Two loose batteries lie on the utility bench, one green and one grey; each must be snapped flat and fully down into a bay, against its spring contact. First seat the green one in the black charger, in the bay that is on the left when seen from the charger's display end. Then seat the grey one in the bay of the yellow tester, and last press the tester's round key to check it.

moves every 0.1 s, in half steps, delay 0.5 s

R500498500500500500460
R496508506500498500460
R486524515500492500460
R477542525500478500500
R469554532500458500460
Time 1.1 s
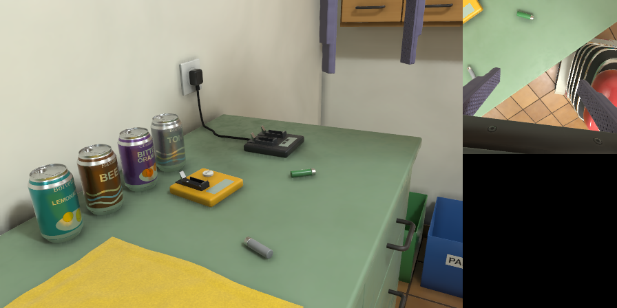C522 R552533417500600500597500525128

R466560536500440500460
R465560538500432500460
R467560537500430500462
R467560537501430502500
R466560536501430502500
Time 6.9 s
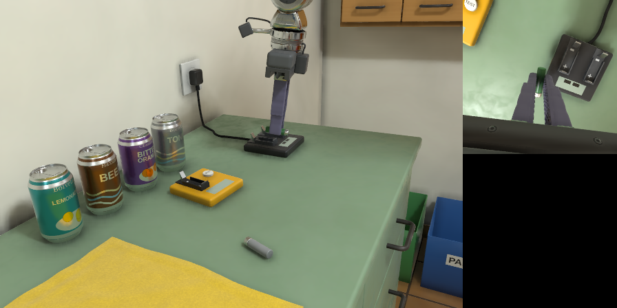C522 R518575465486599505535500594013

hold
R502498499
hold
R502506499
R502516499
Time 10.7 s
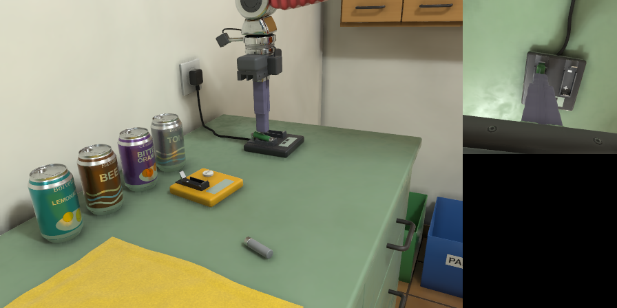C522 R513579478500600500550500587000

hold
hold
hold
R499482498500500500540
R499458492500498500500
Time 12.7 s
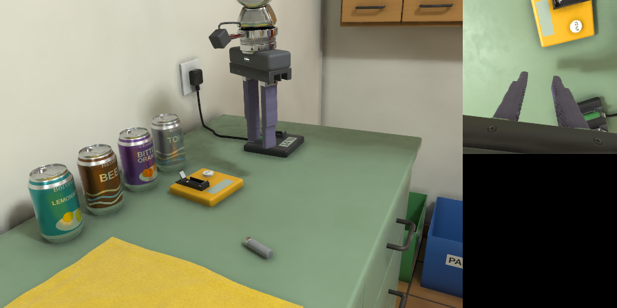C522 R510571438500600500449500586040

R494500417500422500500
R492498418497422499500
R493498415497424499500
R492500412498424501500
R492502407500426500500
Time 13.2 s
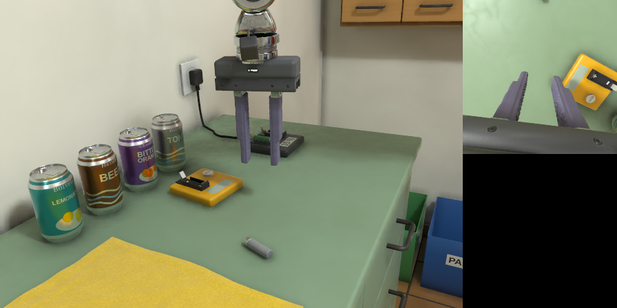C522 R508571414500600501403500525040

R493516415500442500500
R494530430498462501500
R498538458498480501500
R500536481498492501500
R499522496
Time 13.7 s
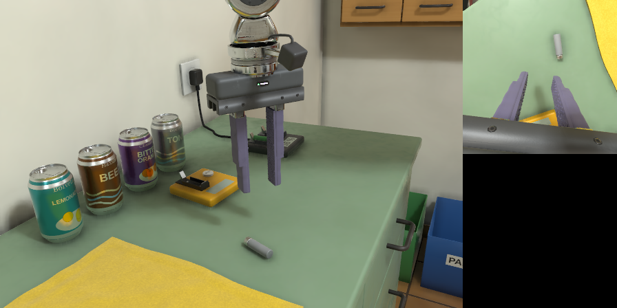C522 R506572392500600500410500456040

R500506500500500500500
hold
hold
R499510498500500500488
R497522499
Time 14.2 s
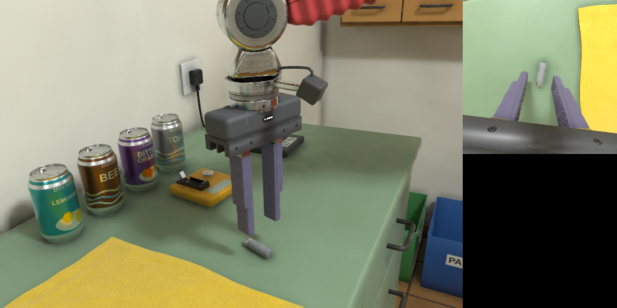C522 R505580379500600500424500435040

R497532499
R497530499
R499528498
R499524498
R500516500
R500508500
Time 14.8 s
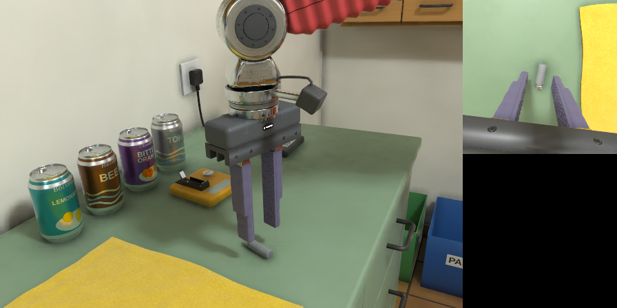C522 R505583379500600500424500435036

R500502500
hold
hold
R500498500500500500472
hold
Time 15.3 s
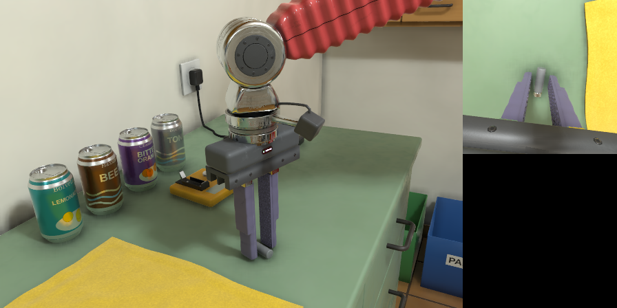C522 R504590379501600500424501435028

hold
hold
hold
hold
hold
hold
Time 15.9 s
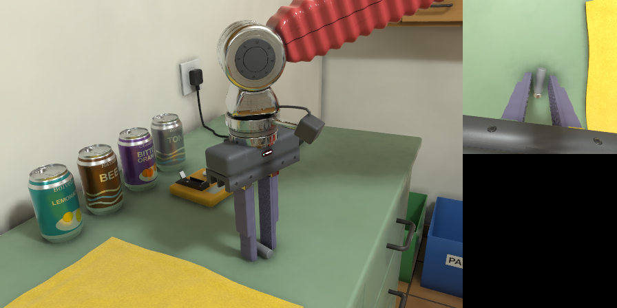C522 R504591379500600500424500435028

hold
hold
R500476500
R501452502500504500500
R496432508498524501500
R491430516497548499500
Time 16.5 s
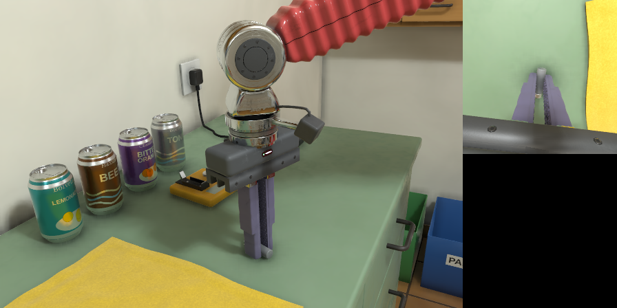C522 R504591379500600500424500435013

R484442527497564497500
R482466532494570496500
R479484537495574498500
R477494538496574499500
R477498538496574499500
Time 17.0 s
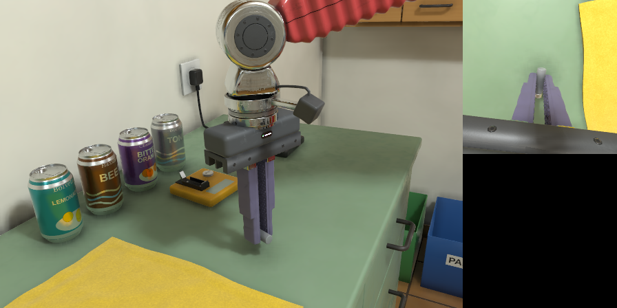C522 R504583380500600500420500440013

R477498536496574501500
R476500539494574502500
R476498539495574504500
R476500540497574503500
R475498537497574503500
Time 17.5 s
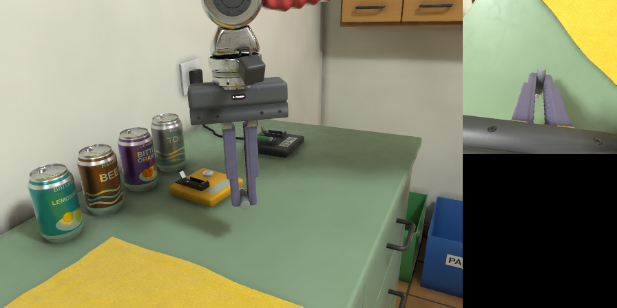C522 R500574387501600495400500493013

R474500541498574505500
R474498541498574505500
R476498540498574505500
R476498540499574504500
R477498542500574506500
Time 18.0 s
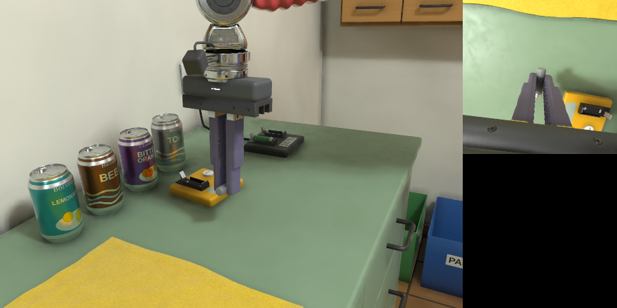C522 R493575398494600492422500562013

R477500542500574506500
R475500543500574506500
R475500543502574506500
R473500550504570505500
R473502554503562503500
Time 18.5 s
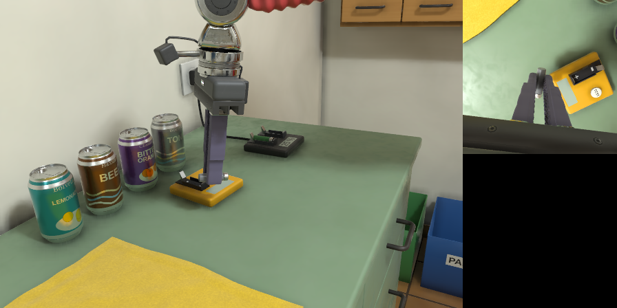C522 R486575409486599497478500598013

R476508547501540502500
R482512534501520502500
R490506519
R498502505
hold
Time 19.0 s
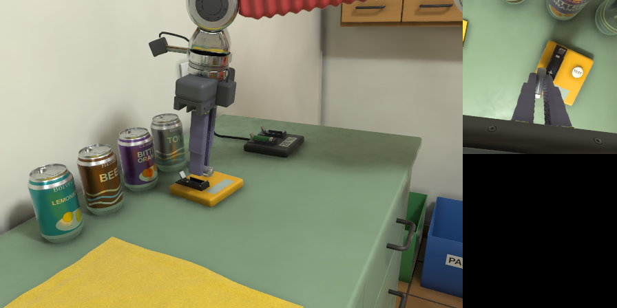C522 R480575421482598509543500590013

hold
R499508498500502500500
R497518499
R497520499
R499514498
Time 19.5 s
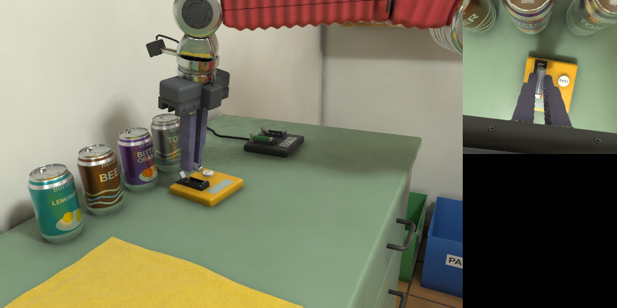C522 R476577428484598512560500580013

R499508498
R502506499
R502506499
R500502500500500500510
R500500500500500500508
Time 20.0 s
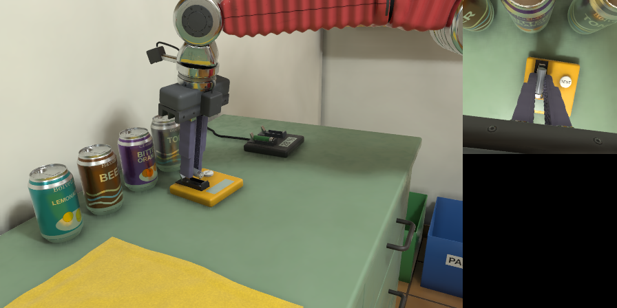C522 R476581428484598513561500579013

hold
hold
hold
hold
hold
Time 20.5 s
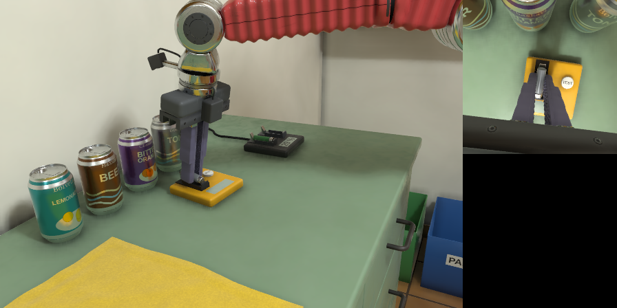C522 R476583428484598513561500580013

hold
R498488501495500498500
R500480500489500493500
R504480499485500495500
R505484496485500499500
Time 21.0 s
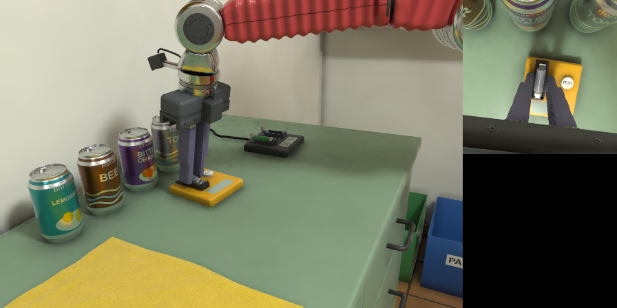C522 R476583428483598513561500580021

R502486499
hold
hold
R501498497498500501480
hold
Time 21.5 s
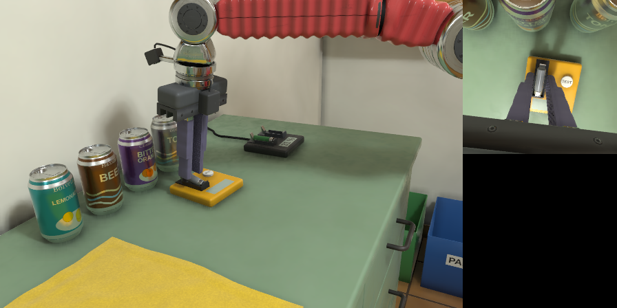C522 R476580428486599506561503579021

R500496500
hold
hold
hold
R500498500
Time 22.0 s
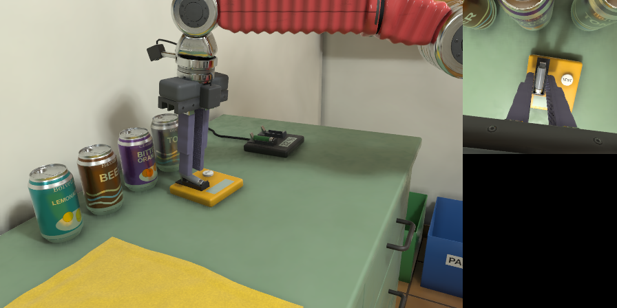C522 R476579428486599502561507579021

R500504500
R500510500
R500512500501500497500
R500512500
R500514500
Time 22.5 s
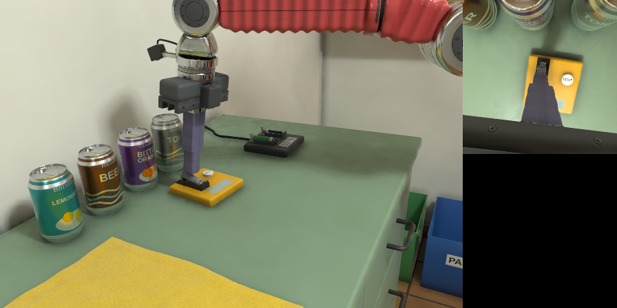C522 R476579428485599502561508579000

R502510499
R502508499499500498500
hold
hold
hold
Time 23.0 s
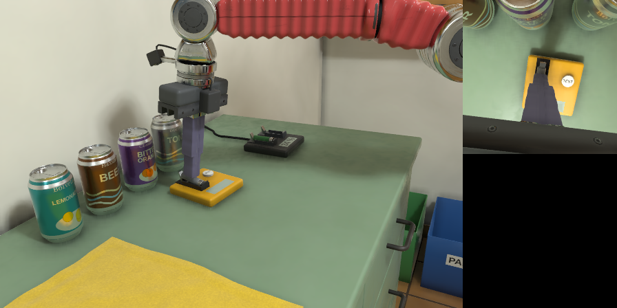C522 R476582428487599502561507579000

R500492506500500500500
R503480514501500502500
R514478527500500500500
R526486537500500494500
R530504542499500490500
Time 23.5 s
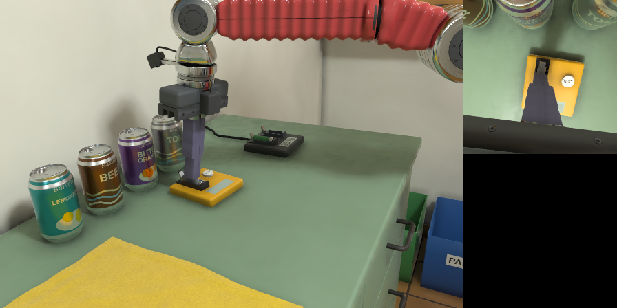C522 R476582428487599502561507579000

R527516535499500490500
R518522521499500492500
R507524508
R502522499501500497500
R502514499501500497500
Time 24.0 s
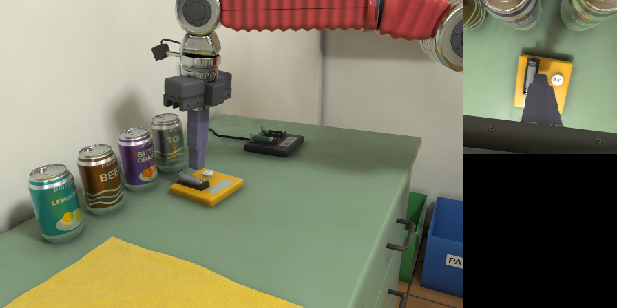C522 R479579433488599502561506579000

R499510498
hold
hold
R499484498501500502540
R502464499499500504540
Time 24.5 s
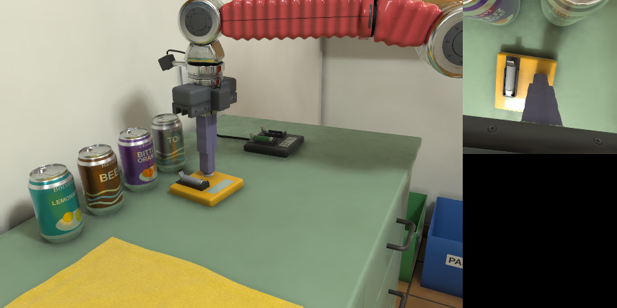C522 R483585438494600501561503579000

R506436498499500504540
R512420498501500502540
R525414493500500500540
R538418493499500496540
R544430493499500496540
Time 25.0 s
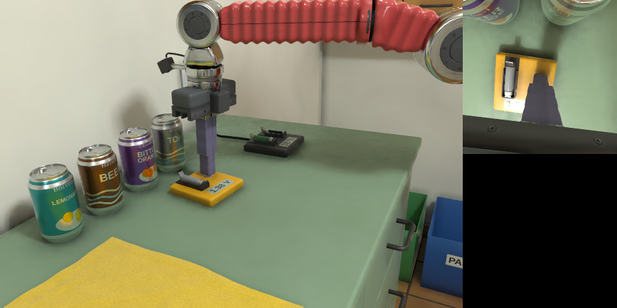C522 R483585438495600502561502579000

R546452492499500496540
R540462492499500498540
R530474494500500500540
R516484496502500499540
R506492498502500499540
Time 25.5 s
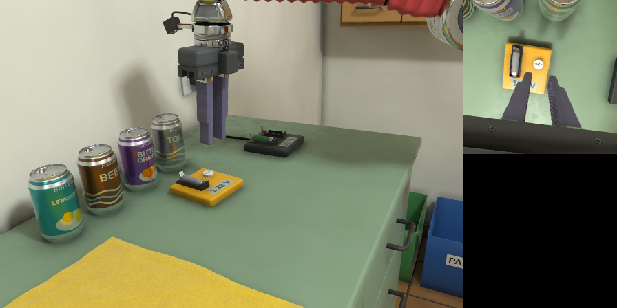C522 R488566437493600501561503579032

R499500498499500498540
R500498500500500500540
R500498500500500500533
hold
hold
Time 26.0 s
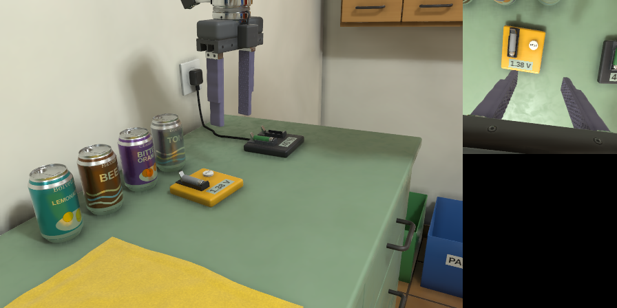C522 R496557435494600501561503579077

R500498500
hold
hold
hold
hold
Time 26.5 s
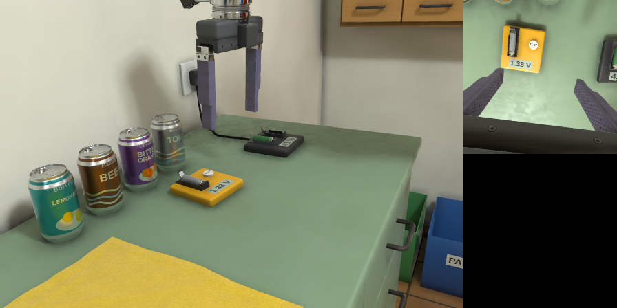C522 R496557435495600501561502579122

hold
hold
hold
hold
hold
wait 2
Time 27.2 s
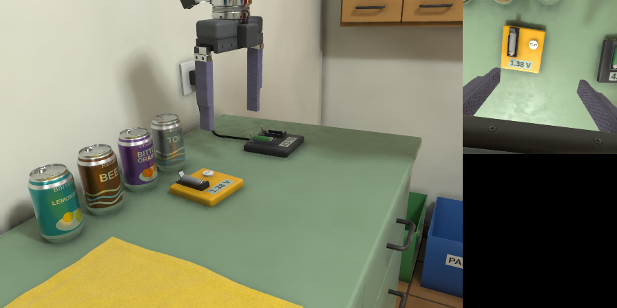C522 R496557435495600501561502579128

hold
hold
hold
hold
hold
hold
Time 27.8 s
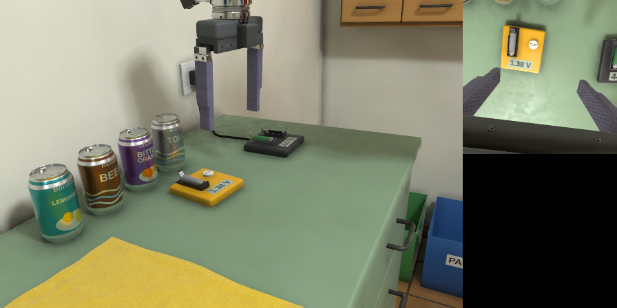C522 R496557435495600501561502579128

done
